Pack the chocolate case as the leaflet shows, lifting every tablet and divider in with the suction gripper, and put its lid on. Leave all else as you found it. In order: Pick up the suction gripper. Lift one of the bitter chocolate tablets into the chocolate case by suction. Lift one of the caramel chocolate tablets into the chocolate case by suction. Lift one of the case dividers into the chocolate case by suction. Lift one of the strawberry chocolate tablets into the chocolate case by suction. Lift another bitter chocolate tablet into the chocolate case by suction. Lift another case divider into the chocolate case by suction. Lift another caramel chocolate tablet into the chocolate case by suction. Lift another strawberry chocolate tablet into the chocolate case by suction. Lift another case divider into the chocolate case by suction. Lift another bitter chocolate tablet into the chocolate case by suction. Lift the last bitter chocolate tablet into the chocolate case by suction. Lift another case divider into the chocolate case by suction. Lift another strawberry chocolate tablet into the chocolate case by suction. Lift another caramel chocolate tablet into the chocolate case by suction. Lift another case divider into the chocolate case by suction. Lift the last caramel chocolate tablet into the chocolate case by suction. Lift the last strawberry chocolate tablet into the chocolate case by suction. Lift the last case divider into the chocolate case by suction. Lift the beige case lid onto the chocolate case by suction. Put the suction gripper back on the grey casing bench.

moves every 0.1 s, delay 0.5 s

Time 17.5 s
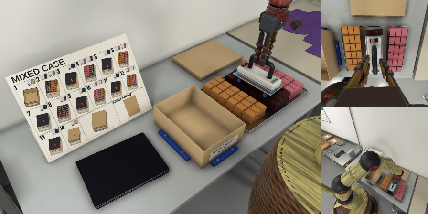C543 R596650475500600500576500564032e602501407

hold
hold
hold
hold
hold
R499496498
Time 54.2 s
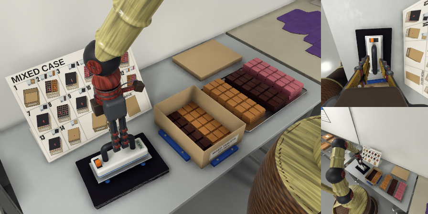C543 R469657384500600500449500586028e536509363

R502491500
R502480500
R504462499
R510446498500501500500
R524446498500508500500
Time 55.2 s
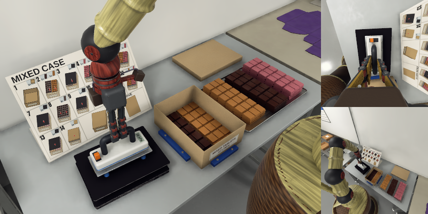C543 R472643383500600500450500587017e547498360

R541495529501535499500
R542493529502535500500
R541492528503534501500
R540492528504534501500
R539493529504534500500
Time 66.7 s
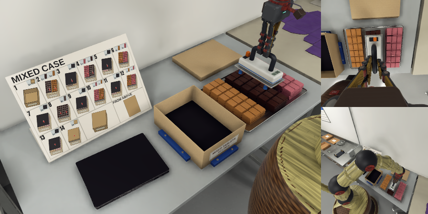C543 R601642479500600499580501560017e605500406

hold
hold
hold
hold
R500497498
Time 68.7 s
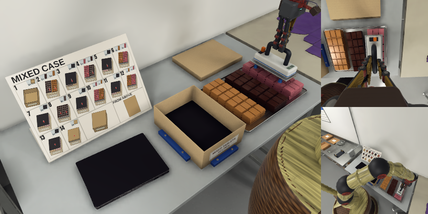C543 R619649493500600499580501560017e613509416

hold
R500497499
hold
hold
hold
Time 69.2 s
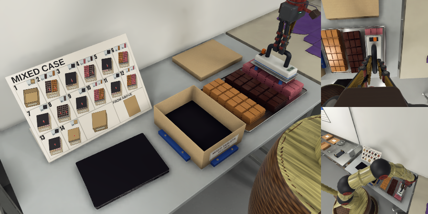C543 R619650493500600500580500560017e613509417

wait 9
R500498498500500500515
hold
hold
hold
hold
hold
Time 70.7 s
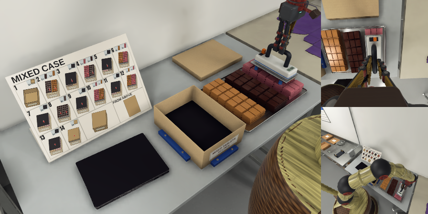C543 R619650494500600500580500560017e613509416

R496499504501500501500
R486501515504500503500
R477504526506500504500
R473507530508500505500
R473509527507500505500
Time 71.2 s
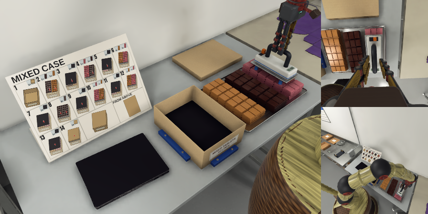C543 R619650493500600500580500560032e613509416

R478508516505500504500
R483508506503500502500
R491508500
R496508496
R497504495
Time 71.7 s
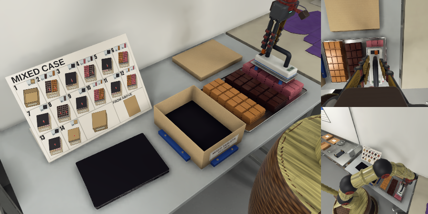C543 R609653505494599509581500559032e610514421

R494501494
R493501493
R494499494
R497494496
R502491499
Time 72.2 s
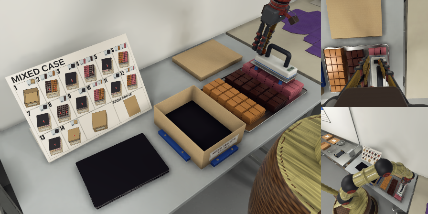C543 R604657507492599511581500559032e608516422

R512489504
R520490502499500500500
R524490493497500498500
R524490481495500496500
R523490473494500495500
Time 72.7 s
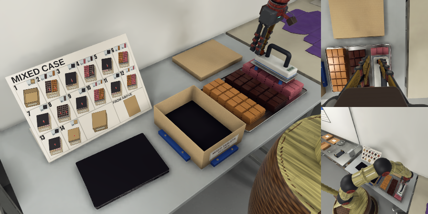C543 R602656506492599511581500559032e607515421

R521491470494500495500
R516493475495500496500
R510495483496500497500
R505497492
hold
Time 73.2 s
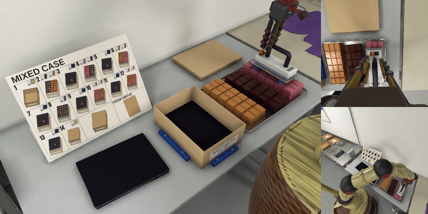C543 R614652501496600505580500559032e612512419

hold
hold
hold
hold
R500498498500500500477
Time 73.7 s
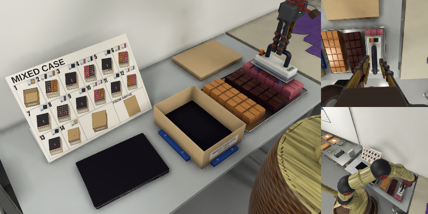C543 R619650494500600500581500559032e613510417

hold
hold
hold
hold
hold
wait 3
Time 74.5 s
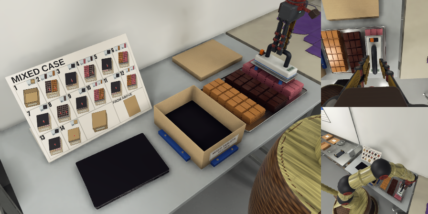C543 R619650494500600500581500559032e613510417

hold
R498495498
R495487495
R487478489
R474471479
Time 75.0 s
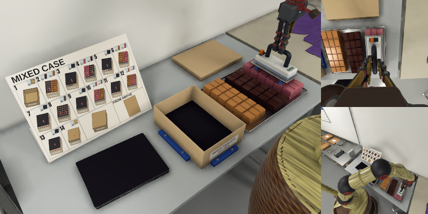C543 R619650494500600500581500559017e613510417

R462471468
R455477462500499500500
R454484461
R454489462
R455490463
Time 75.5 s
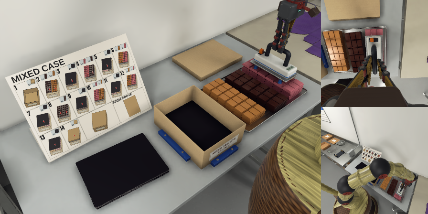C543 R615646492500600500581500559017e610504411

R454489462
R454489462
R453488462
R453489461
R453489461
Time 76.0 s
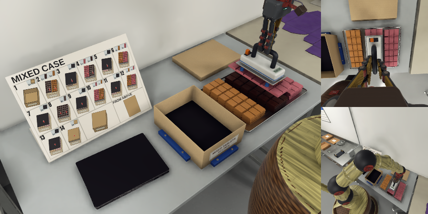C543 R595638475500600501580499560017e601496399

R454489461
R455488461500500501500
R455487461501500501500
R455487460501500502500
R455487460501499502500
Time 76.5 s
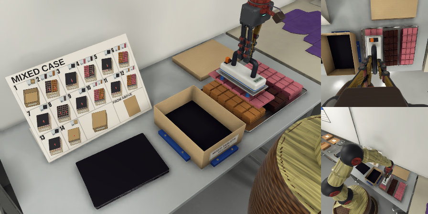C543 R570634454500600501580499560017e591489383

R456488461501499502500
R457490462501500502500
R459494464501500502500
R465499469501500502500
R478506478501500502500
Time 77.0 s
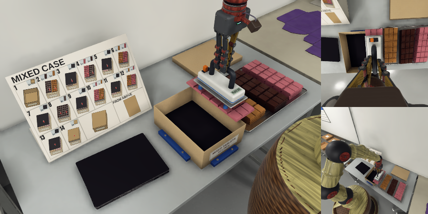C543 R549630436500600502580499560017e587485373

R490508488501500502500
R498505496
hold
hold
hold
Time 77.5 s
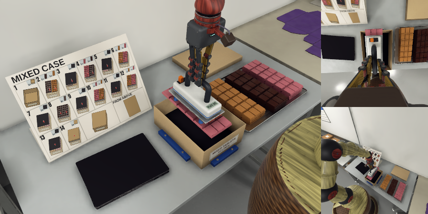C543 R526629416497600505580499560017e582484363

hold
hold
R502497500
R503497501
hold
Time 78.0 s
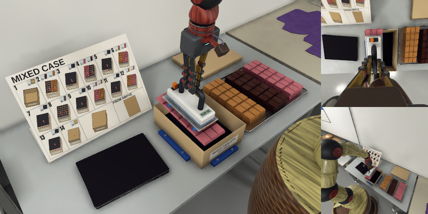C543 R525631415496600505580500560017e581485364

R503496501
R502496500
hold
hold
hold
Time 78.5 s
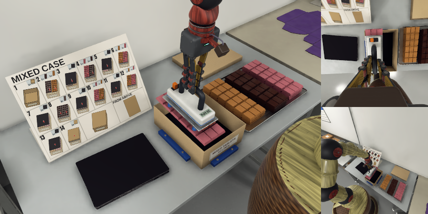C543 R525632415496600506580500560017e581485364

R501501499
R501505498
R502507497499500500500
R501505496
R501503495
R501502494
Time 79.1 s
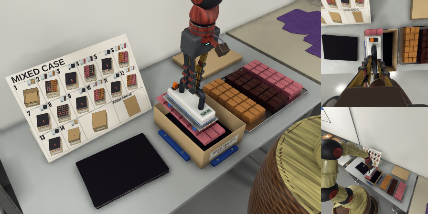C543 R525631415496600506580500560017e581485364

R501505496499500500500
R500511501498500499500
R499522504496500497500
R498529505496500497500
R499531504497500498500
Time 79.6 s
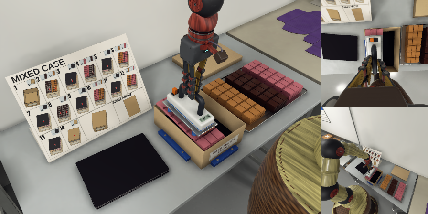C543 R525636413496600505580500560017e578486365

R501527503499500499500
R502518501
R502510500500500500500
hold
hold
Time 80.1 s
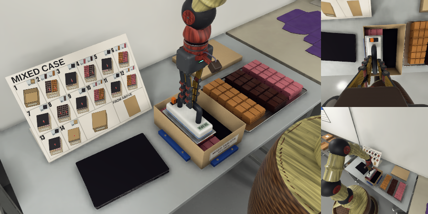C543 R523647414499600500580500560017e571492372

hold
R501497500500500500500
hold
hold
hold
